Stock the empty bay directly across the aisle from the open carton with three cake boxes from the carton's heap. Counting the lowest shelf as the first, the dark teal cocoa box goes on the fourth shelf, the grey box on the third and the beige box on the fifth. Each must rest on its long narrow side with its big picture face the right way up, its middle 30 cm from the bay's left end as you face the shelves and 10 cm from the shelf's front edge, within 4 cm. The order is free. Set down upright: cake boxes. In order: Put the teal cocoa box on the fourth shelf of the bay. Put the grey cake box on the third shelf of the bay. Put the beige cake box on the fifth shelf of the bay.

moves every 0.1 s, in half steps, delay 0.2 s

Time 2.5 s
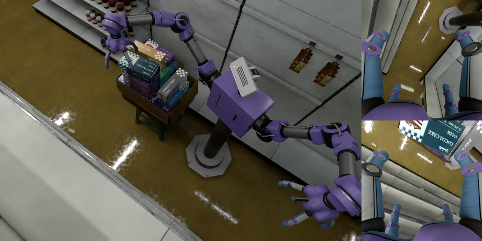C564 R426774491500600500563500423196t500390679i609500679m500609679r391500679 L639736269500600500436500577195t500610679i610500679m500390679r390500679

hold
Ri503500499r497500499
Ri513500494r487500494
Ri523500489r477500489
Ri526500486r474500486
Ri521500486r479500486
Ri514500489r486500489
Ri509500493r491500493
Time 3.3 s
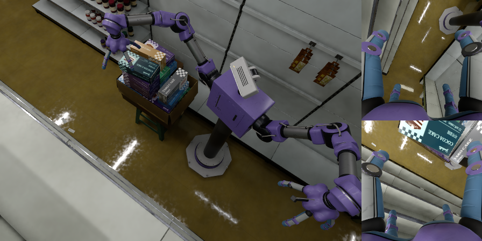C564 R426774491500600500563500423196t500390679i635500667m500609679r365500667 L639736269500600500436500577195t500610679i610500679m500390679r390500679

hold
Rt500501500m500499500
R496512509501506496500t500512500m500488500
R489528524500518490500
R482548539501528484500t500510500m500489500
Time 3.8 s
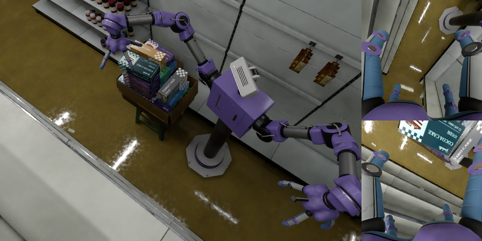C564 R426775491500600500563500422196t500391679i644500659m500608679r355500659 L639736269500600500436500577195t500610679i610500679m500390679r390500679

R480562549500534480500t500506499m500497499
R478574559500540478500t500505500m500496500
R478586571501544476500t500497501m500495501r499500499
R481594578501548474500t500508502i499500501m500479502r502500501
R486592581503552474500t500501500i502500498m500495500r499500498
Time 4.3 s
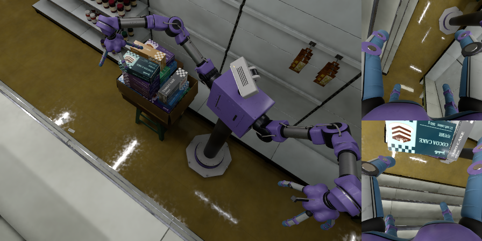C564 R422790504517598497536491407169t500407679i644500659m500595679r356500659 L639736269500600500436500577195t500610679i610500679m500390679r390500679

R492584580507550477500t500513500i499500501m500483500r501500500
R499576577509548477500t500497498i503500497m500511498r497500497
R502566572510546480500r497500498
R503558566509542483500t500494499m500513499
R507552556509536487500i504500497r495500496
